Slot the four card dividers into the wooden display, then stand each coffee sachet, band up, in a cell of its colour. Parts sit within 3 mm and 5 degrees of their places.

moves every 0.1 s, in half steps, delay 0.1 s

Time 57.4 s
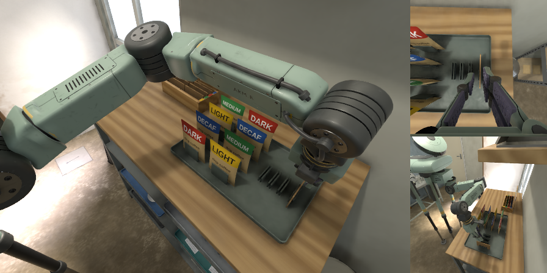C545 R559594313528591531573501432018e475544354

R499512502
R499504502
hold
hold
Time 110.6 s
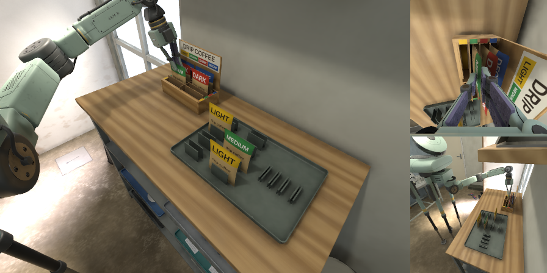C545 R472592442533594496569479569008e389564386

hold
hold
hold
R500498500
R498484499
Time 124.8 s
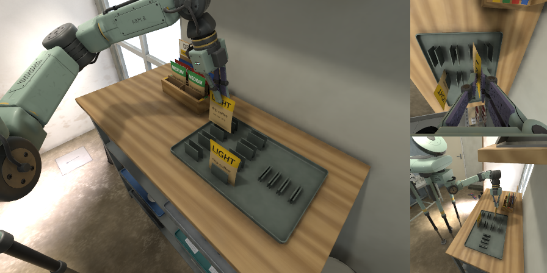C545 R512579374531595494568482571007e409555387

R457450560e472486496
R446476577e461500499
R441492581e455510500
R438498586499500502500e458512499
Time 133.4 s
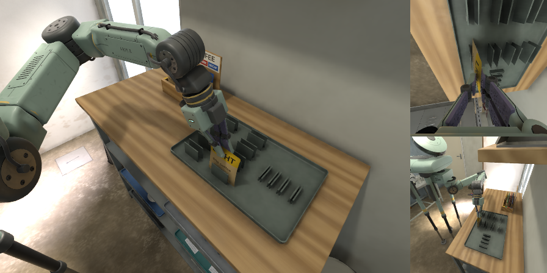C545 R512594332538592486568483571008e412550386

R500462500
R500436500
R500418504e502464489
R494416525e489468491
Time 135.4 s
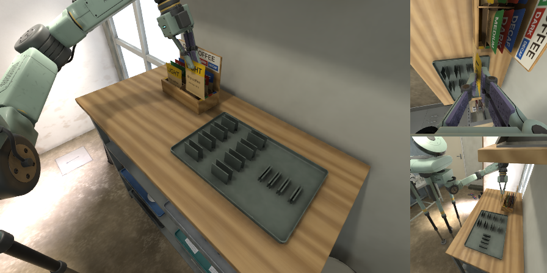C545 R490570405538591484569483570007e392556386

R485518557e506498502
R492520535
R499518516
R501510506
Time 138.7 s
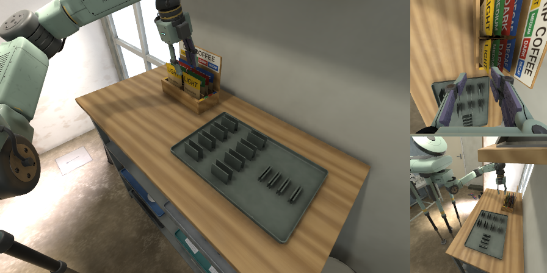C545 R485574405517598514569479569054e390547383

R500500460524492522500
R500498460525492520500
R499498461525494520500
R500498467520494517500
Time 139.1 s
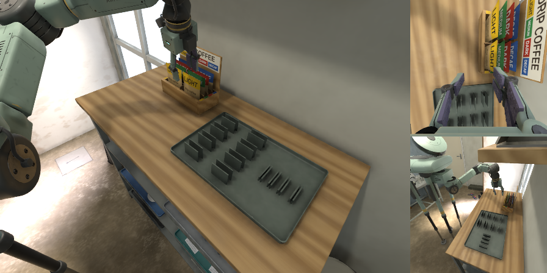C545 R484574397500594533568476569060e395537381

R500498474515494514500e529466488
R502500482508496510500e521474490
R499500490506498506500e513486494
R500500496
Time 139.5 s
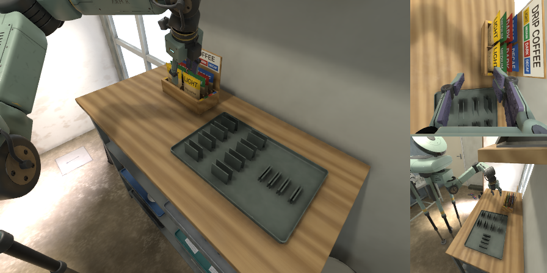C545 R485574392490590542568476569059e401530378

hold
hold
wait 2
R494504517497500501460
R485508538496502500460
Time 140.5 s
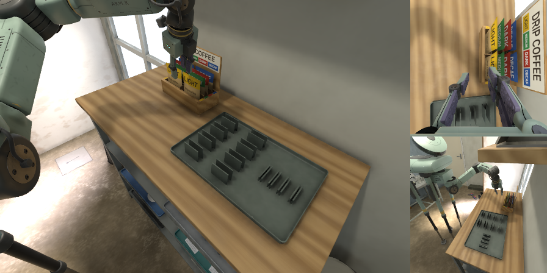C545 R480576404490592539569478569036e397534379

R467518597492502497500
R465518596494502498500
R471516583494502498500
R476514568497502498500
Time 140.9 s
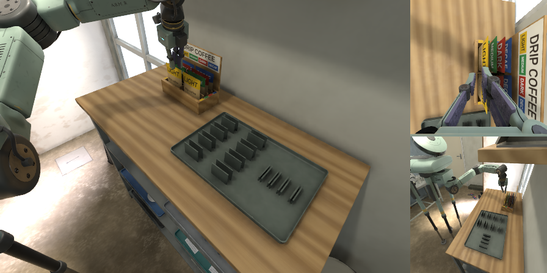C545 R473580424492594533570481569012e392540381

R486508545498502499500
R490506527498500499500e500500500
R497502512
hold
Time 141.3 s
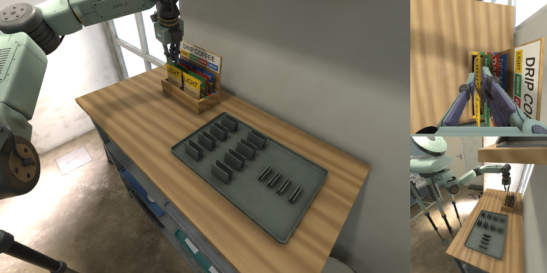C545 R469583435494595530570483569012e392543382

hold
R500500500
hold
hold
hold
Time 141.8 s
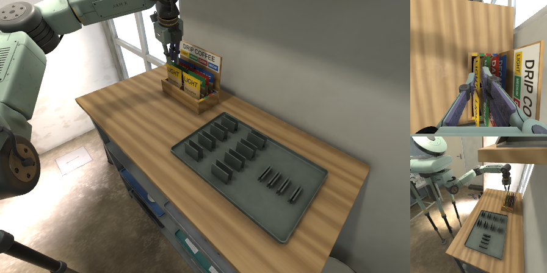C545 R469583436494595530570483569012e392543382

R502512501
R503524502
R505534503
R505534503
R502528504
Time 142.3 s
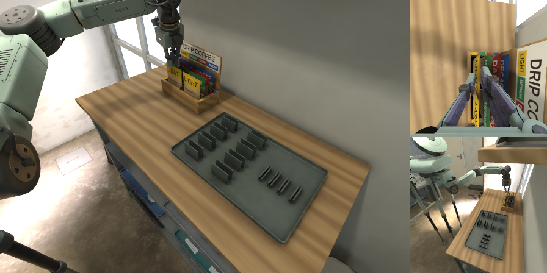C545 R469586436494595530570483570012e392545383

R501520503
R500510500
hold
R500500500
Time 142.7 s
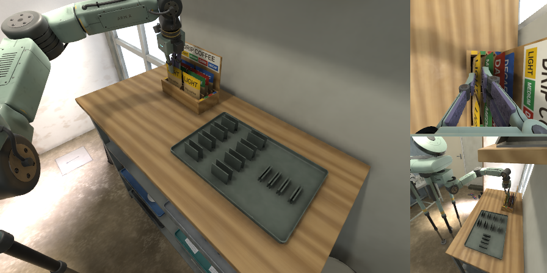C545 R470592437494595530570483569012e392547384

R500500500500500500496
hold
hold
hold
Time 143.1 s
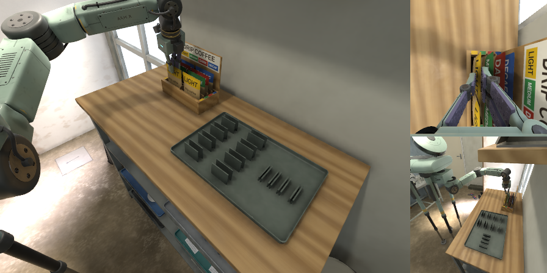C545 R470592437494595530570483569010e391548384

hold
hold
R498492499501502498500
R495488497504502498500
R495490497
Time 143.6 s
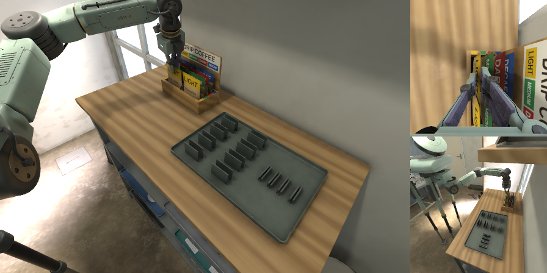C545 R470591437494595530570482569008e391547383

hold
hold
hold
R500504500
R500510500
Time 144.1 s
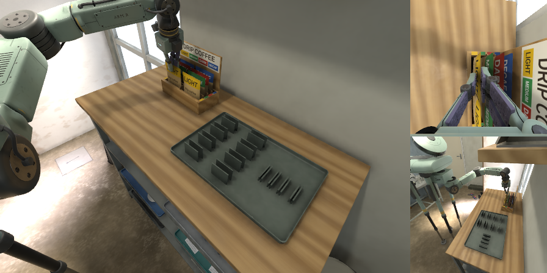C545 R469590436495595532570481569008e390547383

R500510500498500499500
R500506500
R500504500
R500502500500500500504
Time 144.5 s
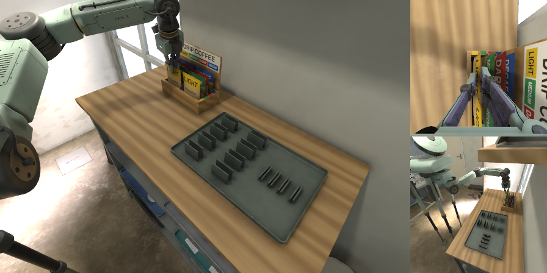C545 R469591436495595531570481569008e390548383

hold
hold
hold
R500498500
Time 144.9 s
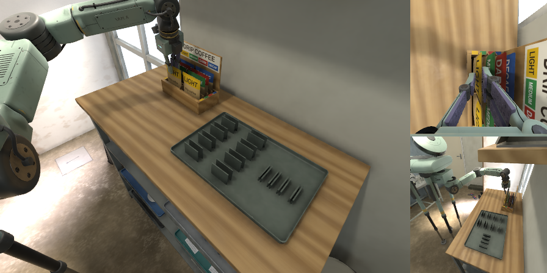C545 R469592436495595531570481569012e390548383

R498486499e502484497
R499470497
R498452496
R500444500498500499500
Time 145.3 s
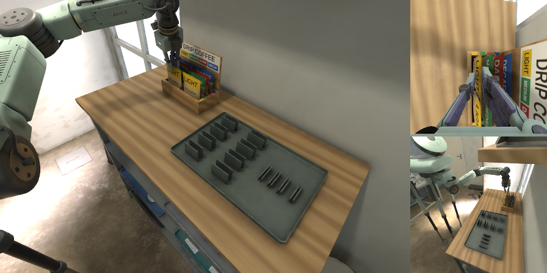C545 R469587436495595531570481569012e390546383

R511464512497500498500
R523494524492500497500
R523510524
R514510516497500498500
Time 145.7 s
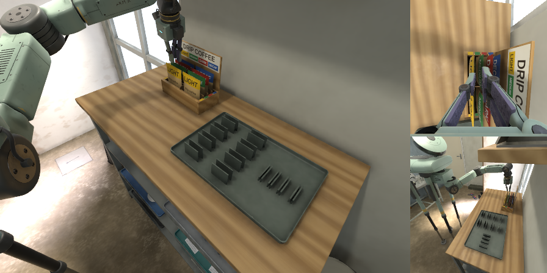C545 R472582439497596527570483569012e394544383

hold
hold
hold
hold
hold
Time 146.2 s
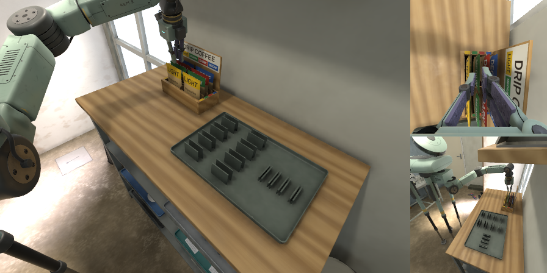C545 R473583440498596526570483570012e396545384

R502512501
R503526502
R505534503e501508503
R505534503
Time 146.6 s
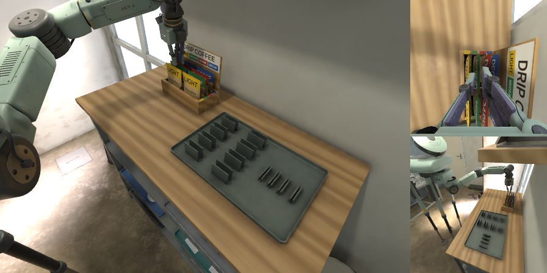C545 R473586441498596526570483570012e396546384

R503526502
R502520501
R502510501
R500504500
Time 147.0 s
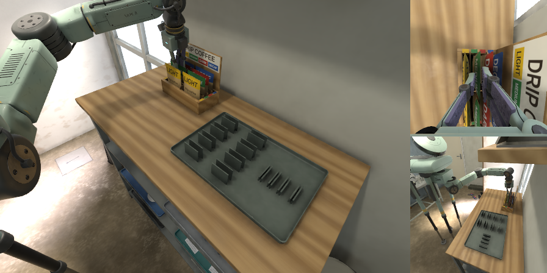C545 R474591441498596526570483569012e396548385

hold
R500500500500500500496
hold
hold
hold
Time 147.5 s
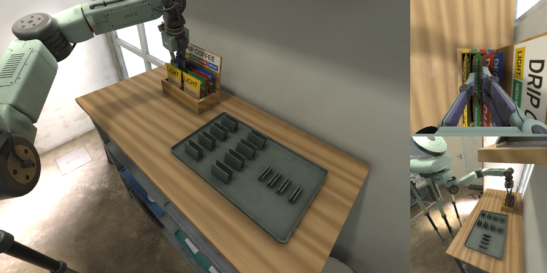C545 R474592441498596527570483569010e396549385

hold
hold
R497494498501500498500
R495488497502502497500
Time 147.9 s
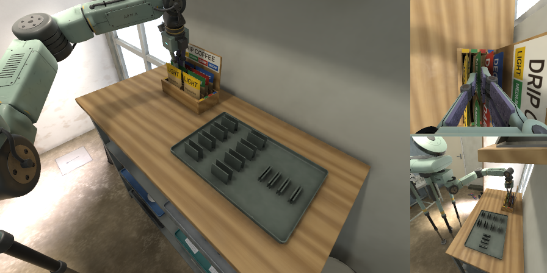C545 R474591441498596527570483569008e396549385

R495488497
hold
hold
hold
R500506500499500502500
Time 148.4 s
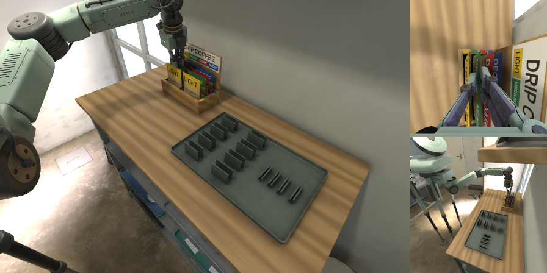C545 R473590440499596527570481569008e394548384

R500510500
R502510501499500502500
R500510500
R500504500
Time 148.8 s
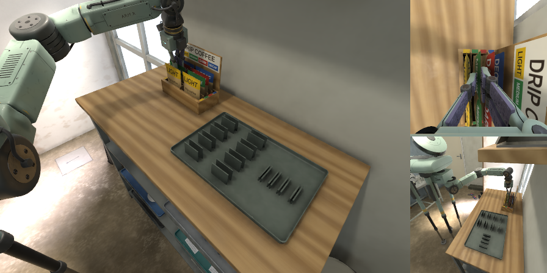C545 R473591440498596527570482569008e395549385

R500502500500500500504
hold
R500500500
hold
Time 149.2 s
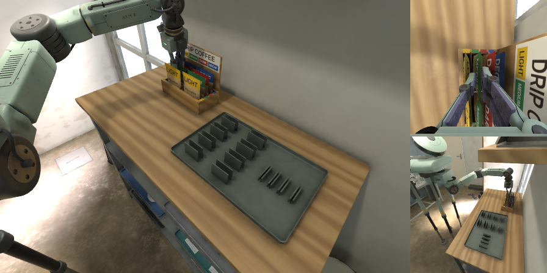C545 R473592440498596527570482569012e395549385

R500496500
R498486499
R497472498
R497454498
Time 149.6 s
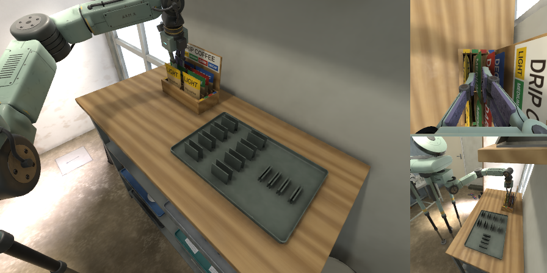C545 R473591440498596527570482569012e395549385

R500446500498500499500e511470493
R511464512495500497500
R520490524493500493500
R521508523
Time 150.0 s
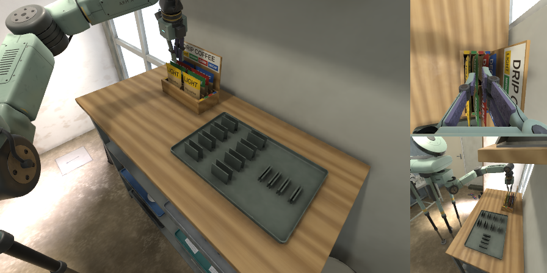C545 R474581441499597525570482569012e397544384

R515510514498500496500
hold
R501500503
R499500502500500500500
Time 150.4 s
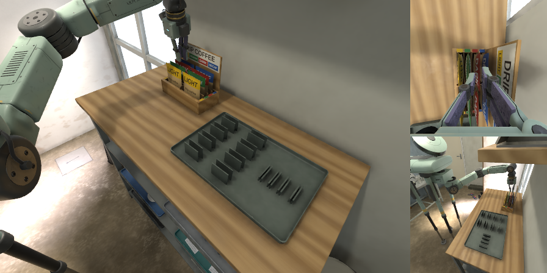C545 R477583444502597522570482570012e401546385

hold
hold
hold
R502512501
R502524504
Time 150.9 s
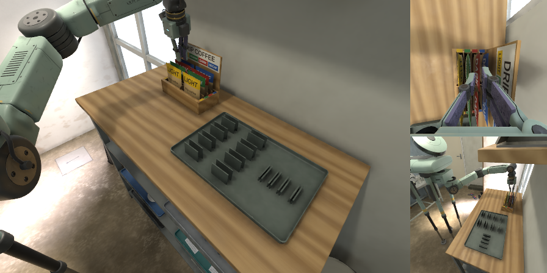C545 R477583444502597522570482570012e401546385

R502534504
R502534504
R503528502
R503520502e499504502
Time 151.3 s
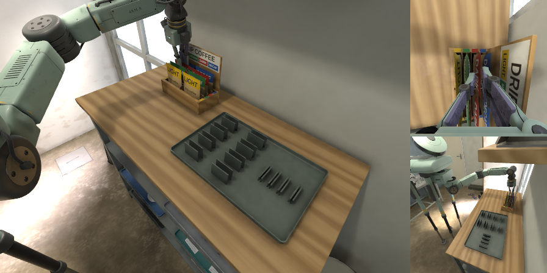C545 R477590445502597522570482570012e401550386

hold
hold
R500500500
R500500500498500499496
hold
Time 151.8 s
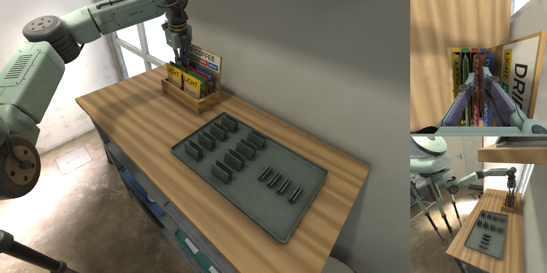C545 R478591445502597522570482570012e401550386

hold
hold
hold
hold
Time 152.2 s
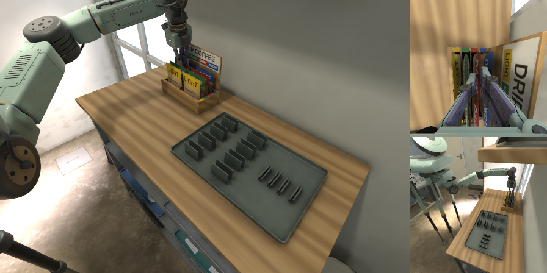C545 R478591445503598522570483570009e401550386

hold
hold
R498494499500502500500
R498488496
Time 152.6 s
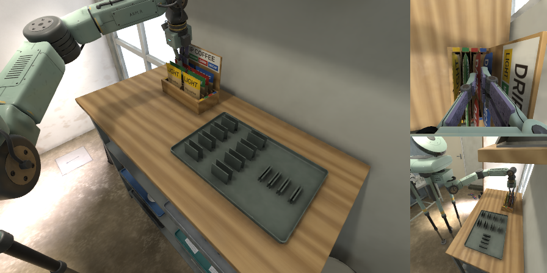C545 R478591445503598522570483570008e401550386

hold
R498496499499500502500
R500500500
hold
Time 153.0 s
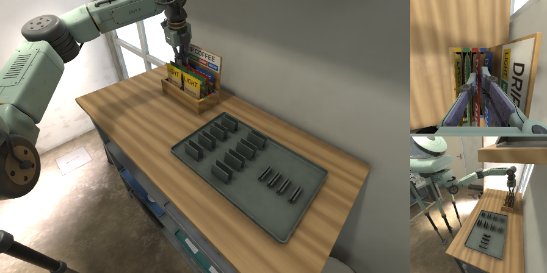C545 R477590445502598521570483569008e401550386

hold
hold
hold
hold
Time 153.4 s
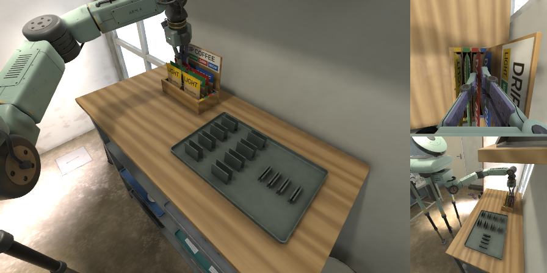C545 R477590445502598521570483569008e401550386

hold
hold
R500504500
R500508500
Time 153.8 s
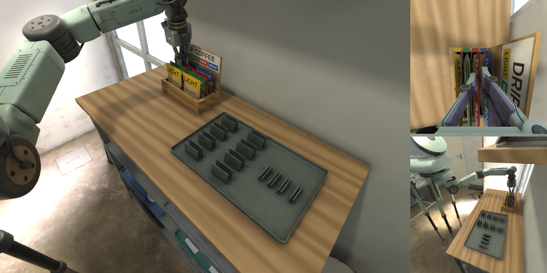C545 R477590445502598521570483569008e401550386

R499510502
R499508502
hold
R501502498500500500504
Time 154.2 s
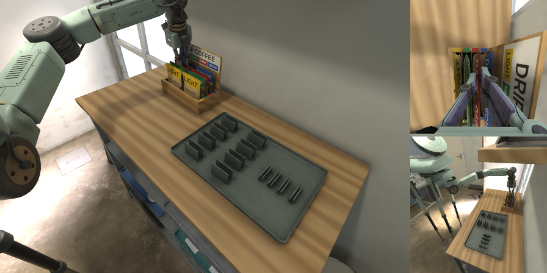C545 R477591445502598521570483569008e401551386

hold
hold
hold
R498496499
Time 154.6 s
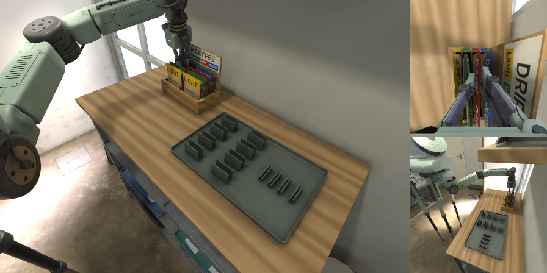C545 R478592445502598521570483569012e401551386

R498484499
R497468498
R494446494
R489434488e499462490
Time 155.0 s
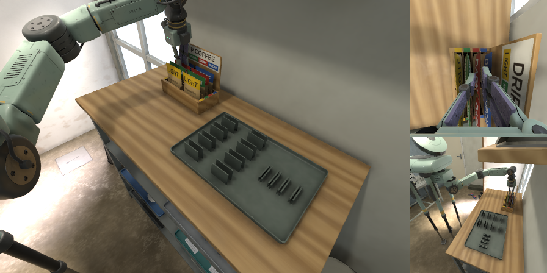C545 R477588445502598521570484569012e401549386

R475444472504498505500e476462485
R462468462509498508500e457470485
R464502463509498508500
R473524471507498504500
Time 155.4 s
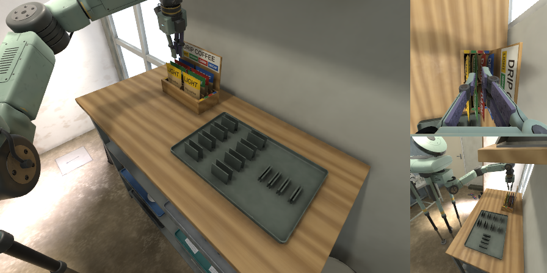C545 R472577439499597525570483569012e396542383

R487530487503498502500
R497520498
R500510500
hold
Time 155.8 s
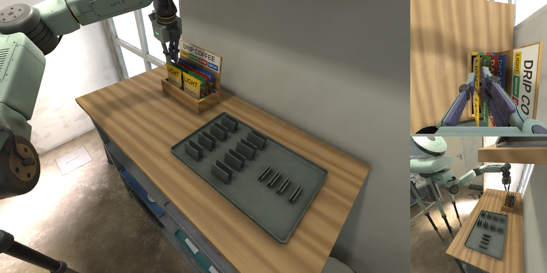C545 R469582436497596528570482569012e390544382

hold
hold
hold
R502514501
R503526502
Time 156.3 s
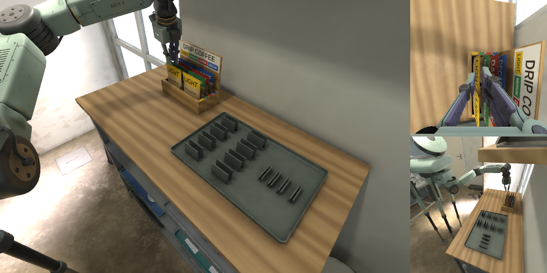C545 R469583436497596528570482569012e390544382

R505534503
R503532502
R503528502e501506503
R502520501
